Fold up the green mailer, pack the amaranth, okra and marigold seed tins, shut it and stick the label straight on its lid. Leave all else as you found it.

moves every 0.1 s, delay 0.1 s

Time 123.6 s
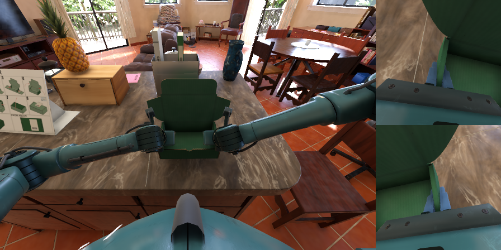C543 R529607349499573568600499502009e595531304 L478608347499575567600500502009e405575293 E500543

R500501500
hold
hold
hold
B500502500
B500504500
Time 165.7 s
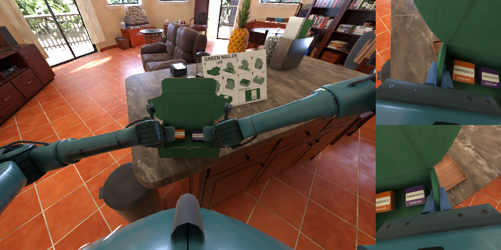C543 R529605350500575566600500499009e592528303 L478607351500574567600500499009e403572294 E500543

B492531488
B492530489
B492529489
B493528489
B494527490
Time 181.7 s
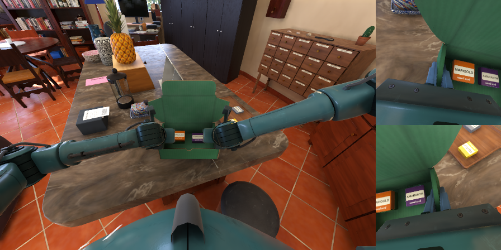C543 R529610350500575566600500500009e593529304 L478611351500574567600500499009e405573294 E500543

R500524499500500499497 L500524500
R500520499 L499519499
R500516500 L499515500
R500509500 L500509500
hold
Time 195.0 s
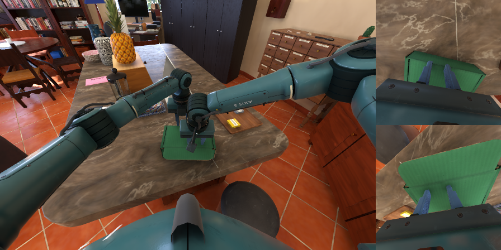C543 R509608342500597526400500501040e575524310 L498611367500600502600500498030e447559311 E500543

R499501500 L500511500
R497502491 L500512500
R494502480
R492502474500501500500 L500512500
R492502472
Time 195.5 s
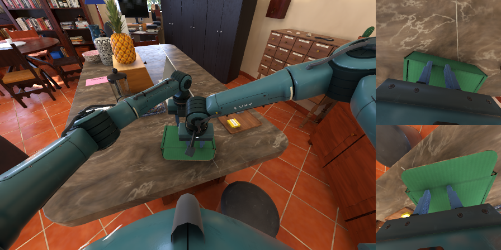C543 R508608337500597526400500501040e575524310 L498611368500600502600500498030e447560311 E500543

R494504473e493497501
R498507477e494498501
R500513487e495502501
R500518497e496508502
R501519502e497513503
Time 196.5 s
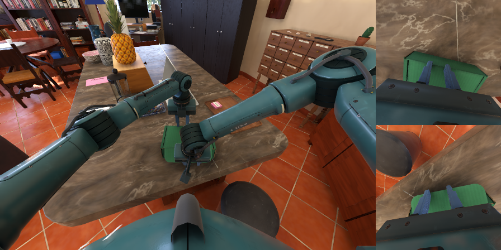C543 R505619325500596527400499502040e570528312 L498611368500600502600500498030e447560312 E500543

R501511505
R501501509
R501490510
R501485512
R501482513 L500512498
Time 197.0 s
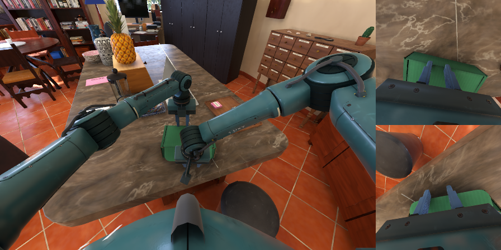C543 R505620326500597525400500502040e570529312 L498611368500600503600500498030e447559311 E500543

R501481514 L500512498
R501481516 L500511498
R500482518 L500511498
R501486521e502491498
R501491523 L500511497
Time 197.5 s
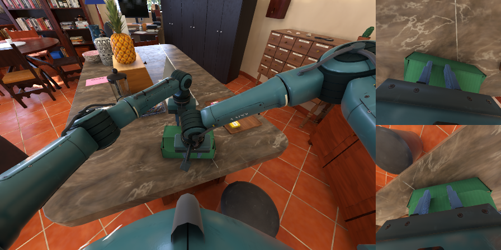C543 R506611331501597525400500502040e572524311 L498610368500600503600500498030e447559312 E500543

R501495518 L500504491
L500496482
R499499504 L500490476e479502499
L500486474
R500500502 L500493479
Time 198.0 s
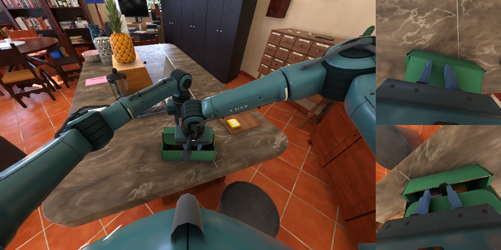C543 R506609336501597525400500501040e572524310 L498607362500600502600500498030e442560311 E500543

R500501501 L500503486
R500501499 L500509491
R500499498 L500512493
R500495492 L500514495
R499491485 L500515497
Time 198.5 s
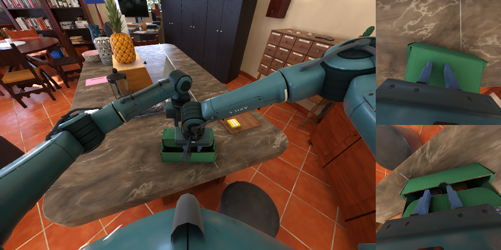C543 R506610335501597526400500501040e572524310 L498606356500600503600500499030e437562310 E500543

R499482482 L500518498
R500471484 L500519500
R500468487 L500514501
R500470489e504478492
R500481494e502486495 L500508501
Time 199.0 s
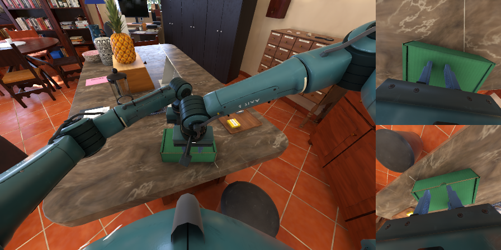C543 R505597325500596526400500501040e575514308 L498611355500600502600500498030e437565310 E500543

R500493498e501496498
hold
hold
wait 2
R500501502
R500502503
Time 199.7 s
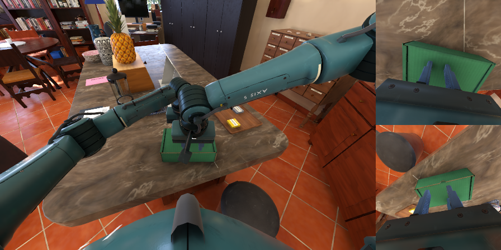C543 R506593324500597526400500502040e575513307 L498611355500600502600500498030e437564309 E500543

hold
hold
hold
R515497513498500503495 L498487501
R531494524497499505500 L493467503500500502500
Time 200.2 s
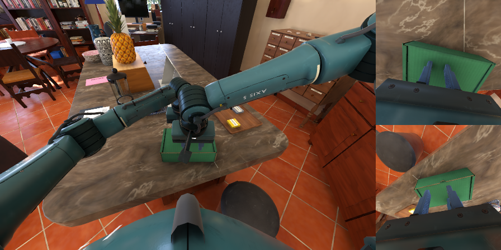C543 R508593326499597525400499501039e579513306 L498609355500600502600500498030e437564309 E500543

R537492528497499506500 L478464509504502509500
R535492527498499506500 L460477512507503518500
R534492527497499505500 L445488516510503523500e481473503
R534492528497500505500 L439495519511503526500e478472501
R535492528498500506500 L436497520511503527500
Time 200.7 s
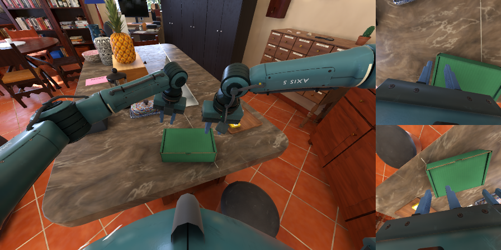C543 R528588341488597520401488500035e600518298 L474598362467593518594534496030e429551311 E500543

R533493526498499505500 L437497519511504527500
R520496516498499503500 L438496519511504527500
L439495520511504526500
L439494519512504526500e484494496
L440494518512503527500e485494495
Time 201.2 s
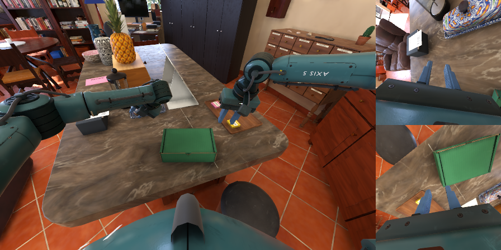C543 R537586348482597517402482500035e606521295 L440595374429559539565576503030e418547309 E500543

L441493518511503527500
L446494517510504524500
R500500500 L467497510507503515500
L490499503
hold
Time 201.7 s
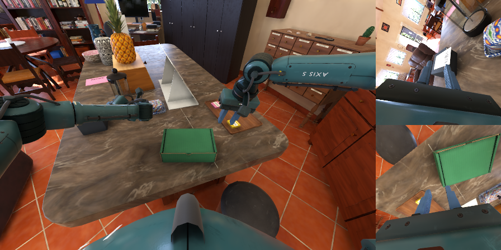C543 R537586348483597517402483500035e606521295 L419593381417525550536592513030e413548306 E500543

hold
hold
hold
R500500499
hold
hold
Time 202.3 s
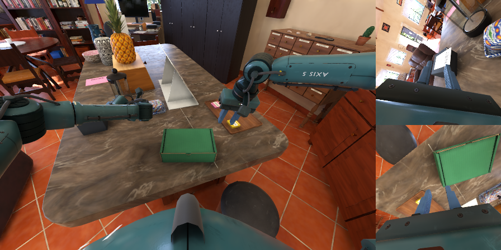C543 R537586348483597517402482500035e606521295 L419593381417525550537592514030e413548306 E500543

R499500500
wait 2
L496514503499500503500
L492528506498500506500
R500500500 L491533508497500507500
L490529509498501506500e515517503
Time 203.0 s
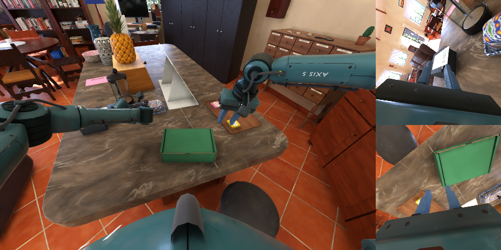C543 R537586348483597517402482500035e606521295 L417599382416523549532594512030e415552307 E500543

L488519508499501503500
L486508508
L484502508
L484502508
L484501508
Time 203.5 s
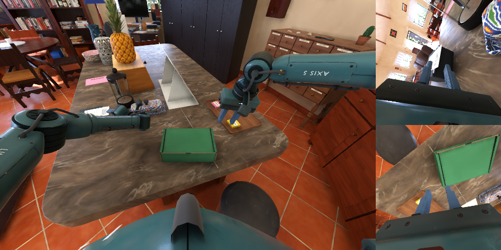C543 R537586348483597517402482500035e606521295 L409607387415519549527596510030e419557307 E500543

L486501507
L491500505
hold
hold
L501500500500500500496
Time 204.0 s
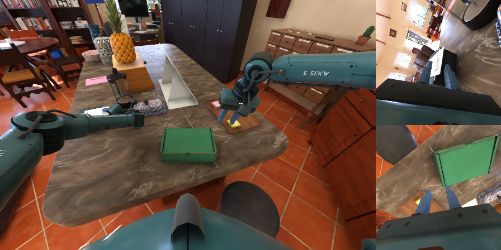C543 R537586348483597517402482500035e606521295 L404608390415519549527596510030e418557307 E500543

hold
hold
L500500500500500500496
hold
L500500500500500500496
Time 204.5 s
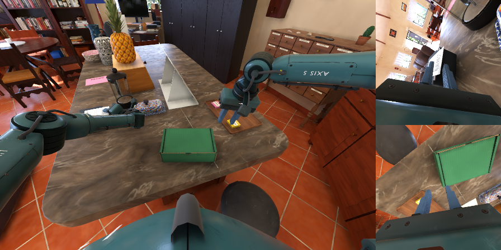C543 R537586348483597517402482500035e606521295 L404608390415519549527596510022e418557307 E500543

hold
L500500500500500500496
hold
L500500500500500500496
hold
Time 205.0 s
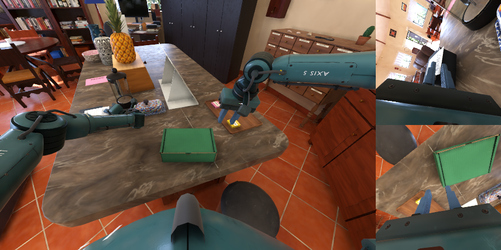C543 R537586348483597517402482500035e606521295 L404608390415519549527596510010e418557307 E500543

L500500500500500500497
hold
L500500500500500500497
hold
hold
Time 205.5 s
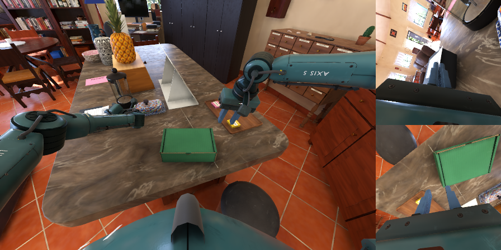C543 R537586348483597517402482500035e606521295 L404607390415518549526596511000e418557307 E500543

hold
hold
L503500501
L506494502
L511487503
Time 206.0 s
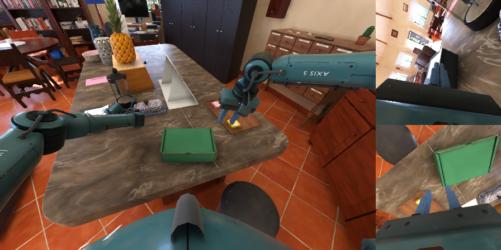C543 R537586348483597517402483500035e606521295 L404606390415518549526596510000e418556307 E500543

L515481502
L517476494e497481502
L519471485e491477500
L521468481
L520471481
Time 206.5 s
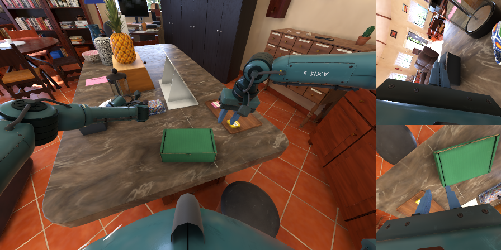C543 R537586348483597517402482500035e606521295 L412595388415519550527596510000e417549308 E500543

L512482489
L503494496
hold
hold
L517502492500510500500
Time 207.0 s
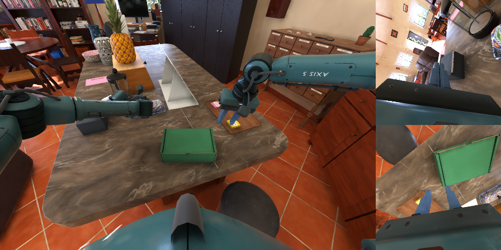C543 R537586348483597517402483500035e606521295 L418587382415519549527596510000e414545307 E500543

R500501499 L535503483499521500500
L540503479499525500500e483491492
L540503480500525500500e488492494
L540504480500524499500e490493495
Re500499499 L540504481500524499500e490494495
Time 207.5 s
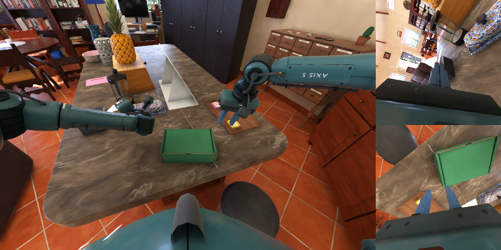C543 R537587348483597517402483500035e606521295 L434589374437519576529596499000e407542304 E500543

L540503481500525500500e493495496
L539503480500525500500
L539504480499524500500
R500500500e500500500 L540503481499524500500e490506493
L541503481500525499500
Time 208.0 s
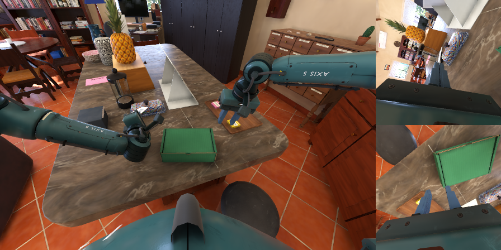C543 R537586348483597517402483500035e606520295 L456590362479520596526595486000e403539302 E500543

L540504481500525499500e489505493
L540503481499525500500e489507492
L540503481499525500500e489510491
L540503481500525499500e492509493
L539503481500525499500
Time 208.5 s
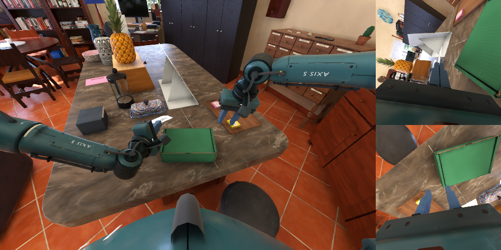C543 R537586348483597517402482500035e606521294 L481591350530521593516595474000e397545297 E500543

L540503481500525499500
L540502481500525499500
L540503481499525500500e507497505
L537503482499523500500e510497507
L523502489500514500500
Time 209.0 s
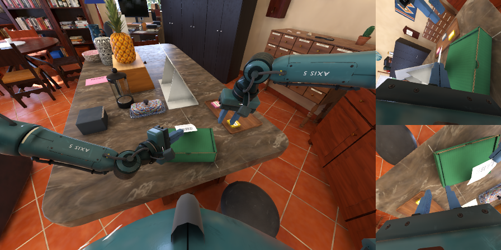C543 R537586348483597517402483500035e606520294 L501592340567521572504595469000e398544298 E500543

hold
hold
hold
hold
hold
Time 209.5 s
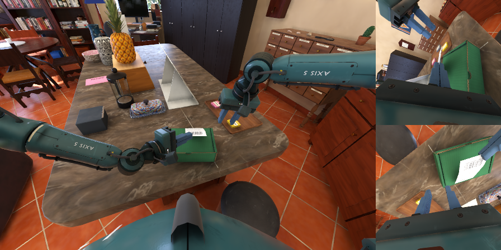C543 R537586348483597517402483500035e606520294 L507593337575521563500595469000e399544299 E500543

hold
R484505505498499497500 L497509500500501500500
R469511511495499494500 L494517500
R462513513494499493500 L493519501
R462512512494500494500 L495518500
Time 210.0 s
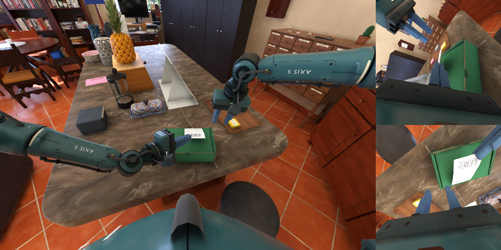C543 R528589351488599512401488499035e592521303 L505598337575521562500595469000e398548297 E500543

R464512512494500494500 L498516497
R465513512495499494500 L500514496e502508500
R470518510496499495500 L500514497e503507501
R478523507497500496500 L500514498e503507501
R488525504498500498500 L500508498e503504501
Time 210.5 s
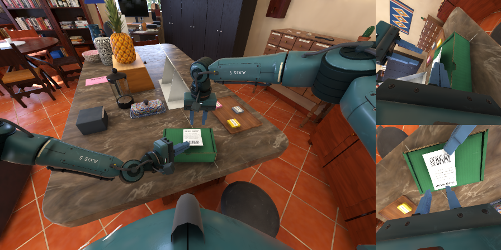C543 R509598357499600501400499499035e567528312 L504606336575520562500595469000e399554297 E500543

R495524502 L500502499e500500500
R499521501 Le498500499
R500516500
R501512500
R501509500
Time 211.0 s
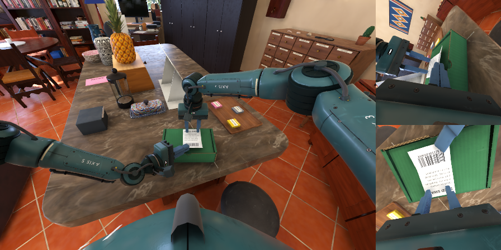C543 R507609358500600500400500499035e563534313 L504608335575520562500595469000e399555297 E500543

R501506500
R501506500
hold
hold
L501499500500501500520
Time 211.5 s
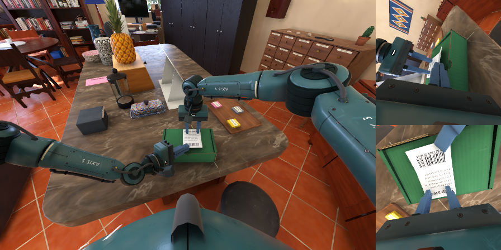C543 R507610358500600501400500499035e564534313 L504608336575520563500595469000e399555297 E500543

L501496500
L501494500500500500500
L501495497
L501498485499501500500
L499498474499501500540
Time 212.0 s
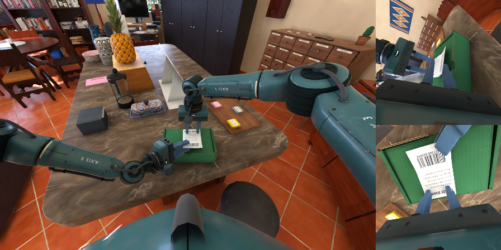C543 R507610358500600500400500499035e564534313 L505605335575520562500595469020e398553297 E500543

L490494476498502500540
L480492481495505500540e469494474
L468485493494507500532e458488460
L463482503493508500500
R501504499 L472486506494507500500
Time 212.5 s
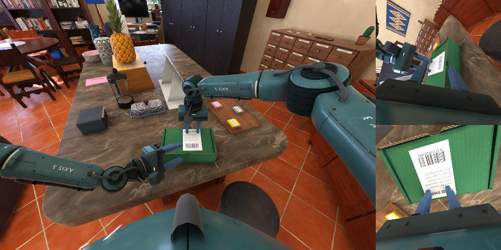C543 R507610358500600501400500499035e564534313 L494600326580525555497593463060e382549281 E500543

R501502498 L484492504497504500500
R501500497 L491495502498502500500
R501498496 L491495501498502500500
R500496497 L491495501498502500500
R499495498 L490495502499502500500
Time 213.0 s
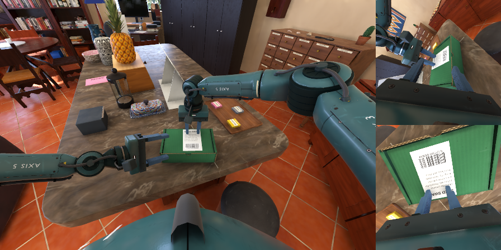C543 R507609357500600500400500499035e564534313 L486596327583528548493590458070e377548273 E500543

R500495498 L492495502499503500500
R500495497 L492496501498503500500
R500496495 L488496502497502501500
R500499489 L483493503497503501500
R501502485 L481489503497505500500e496511480
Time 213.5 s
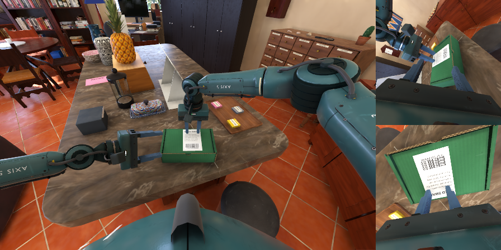C543 R507607354500600500400500499035e566531312 L479593329585532543490588454070e373556261 E500543

R501503483 L481488503497505500500e496505484
R500505485 L483490503498504500500
R500509492 L491494502
R500511498
R500507500
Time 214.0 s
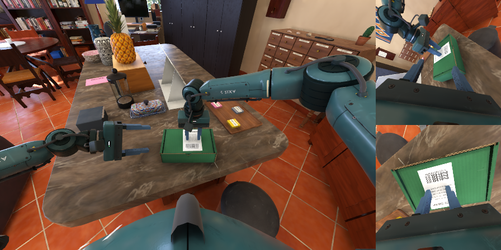C543 R507609348500600500400500499035e569531312 L471589330587534536487586451070e371557256 E500543

R500502499 L500500500
R500494495
R500489488
R501493478e508487497
R501503475
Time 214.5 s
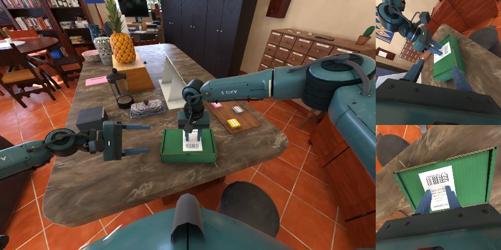C543 R507607344500600500400500499035e571528311 L471589330587533536487586451070e371557256 E500543

R501511485
R500512496
hold
R499504500
hold
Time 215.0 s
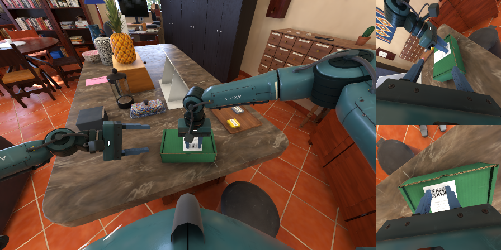C543 R507610339500600501400500499035e572528311 L471589330587533536487586451070e371556256 E500543

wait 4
L500501501
hold
hold
R503482500499500500540 L499500501
R509461501499500500540
R525461504500500500539
R541474505
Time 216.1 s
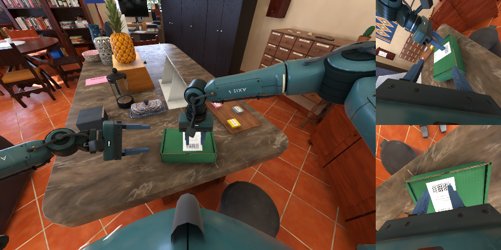C543 R511600339500600500400500499054e578522309 L471589330587533536487586451070e372557256 E500543

R549480507
R550482507
R550483507
R547484506
R528491503e517495488
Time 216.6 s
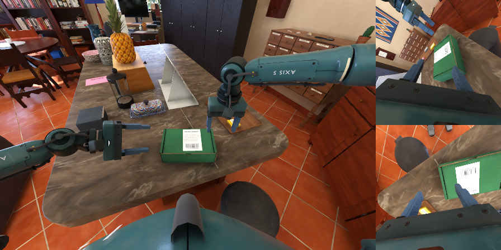C543 R535590342500600500400500499080e596519301 L470589330587533536487586451070e371557256 E500543

R509497501
R500500501
hold
hold
hold
